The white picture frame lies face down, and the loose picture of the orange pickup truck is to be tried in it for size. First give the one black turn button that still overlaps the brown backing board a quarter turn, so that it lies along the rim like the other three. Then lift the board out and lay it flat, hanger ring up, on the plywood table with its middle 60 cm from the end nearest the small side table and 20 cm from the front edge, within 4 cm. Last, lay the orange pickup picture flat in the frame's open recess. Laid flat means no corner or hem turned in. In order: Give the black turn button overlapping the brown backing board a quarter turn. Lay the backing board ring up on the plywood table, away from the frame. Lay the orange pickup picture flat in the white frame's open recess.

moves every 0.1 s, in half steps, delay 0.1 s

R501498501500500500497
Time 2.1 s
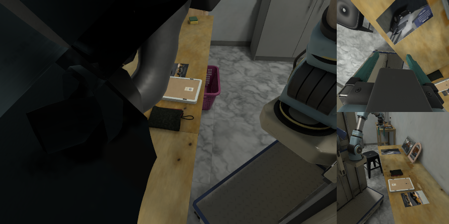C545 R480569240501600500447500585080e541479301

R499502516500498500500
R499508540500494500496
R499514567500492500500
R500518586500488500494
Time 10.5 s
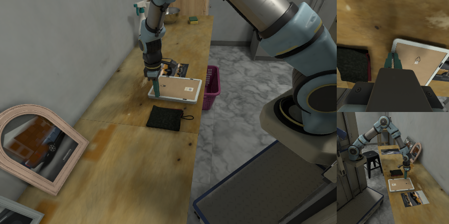C545 R479634415500600500521500598005e512501368

hold
hold
R500498500
hold
hold
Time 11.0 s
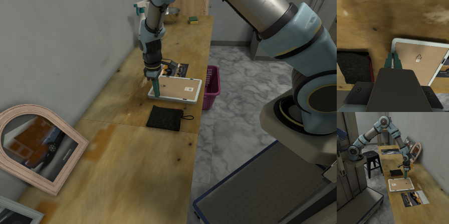C545 R479634415500600500527500596005e512501367

hold
hold
R500500500500500500510
R500500500500500500508
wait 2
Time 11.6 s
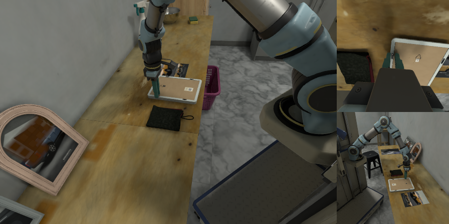C545 R479634415500600500527500596013e512501367

R503496500
R503484500
R505474507500502500503
R508476529
R514484553500502500505
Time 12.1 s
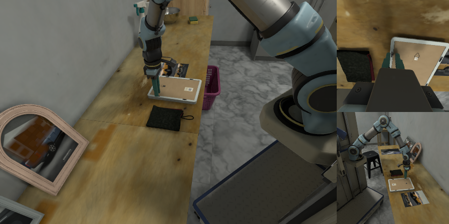C545 R479632416500600500527500596016e513500366

R517492570
R517496573
R515498557501502501500
R512498538
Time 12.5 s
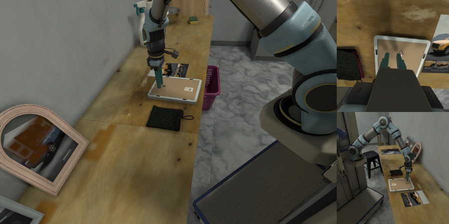C545 R483629429500600500528500596021e515502374

R505498518
R503500506500500500503
hold
R499498499
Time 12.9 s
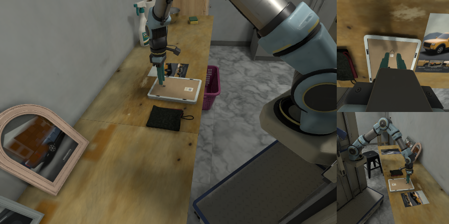C545 R484630434500600500529500596022e516503377

hold
R500498500
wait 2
R501500499
R499510499
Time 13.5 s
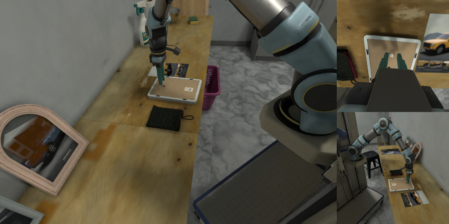C545 R484630434500600500529500596024e516503377

R497520497
R497520497
R499514499
R500510500
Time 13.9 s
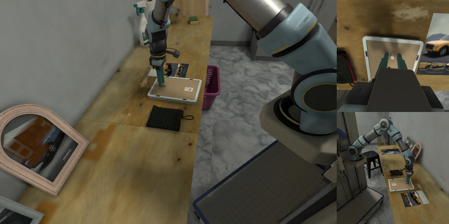C545 R483633434500600500529500596024e515505378

R501510499
hold
hold
R501502499500500500476
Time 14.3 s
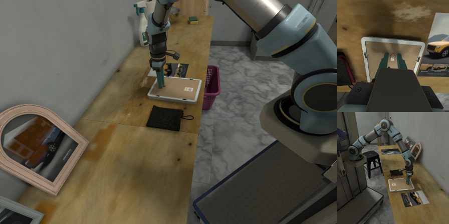C545 R483635434500600500529500596024e514506379

hold
hold
hold
hold
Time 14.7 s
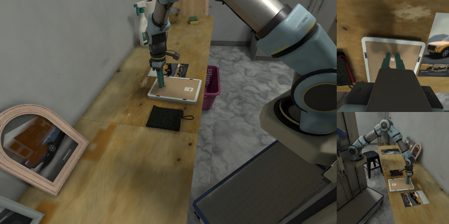C545 R483635434500600500529500596015e514506379

hold
R501502501502500504500
R501502501505500513500
R503500500505500518500
R503500500505500521500
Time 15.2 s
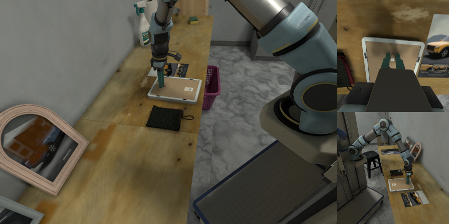C545 R483635434494600502529500596015e516504380

R501502499505500521500
R501502499505500521500
R503502497505500521500
R504502498505500521500
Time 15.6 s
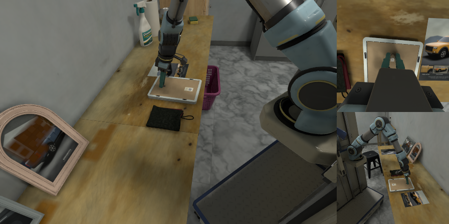C545 R483634434478597507529500596015e526499386

R504502498505498518500
R503504500505498518500
R501504499505500521500
R504504498505500521500
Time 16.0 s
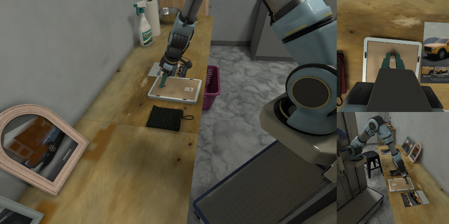C545 R483634434463592511528500596015e541498396

R503504500505500515500
R499504501
hold
R499504499
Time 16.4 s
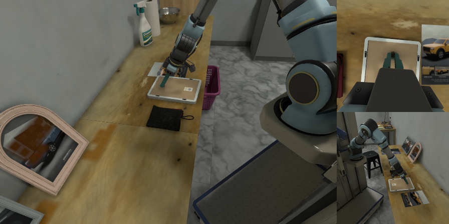C545 R484634434455588514529499596010e557501408

hold
R500502500500500500511
R500496500
R501498496497500494506
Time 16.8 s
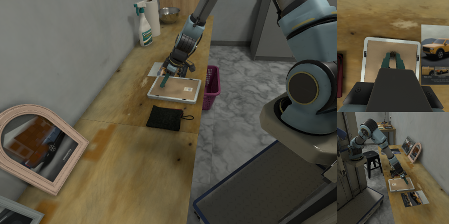C545 R484634434455588514529500596020e557501408

R500498497495500485500
R499496499493500478500
R497496500492500473500e383488409
R499494501491500468500e393504419
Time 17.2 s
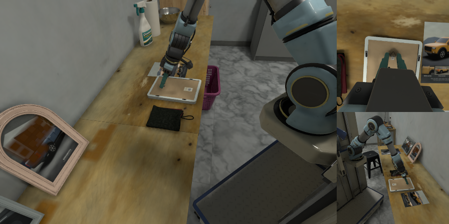C545 R484634434466594509529501596022e543497398

R500494500491500465503
R503496500493500466504
R503496500493500469500
R503496500493500472500
